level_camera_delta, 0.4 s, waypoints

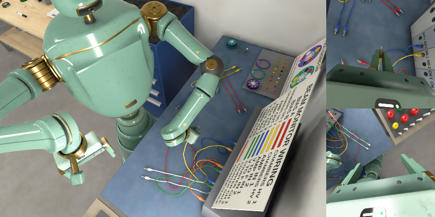R -273 587 215, 0 100 0, -83 0 -55, 110. L 51 878 468, 47 75 47, 71 0 -70, 11. Base. Camera 993, -9 82 56, 99 11 0

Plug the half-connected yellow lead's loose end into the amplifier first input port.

R500500500 L551485504500552500489 B500500500
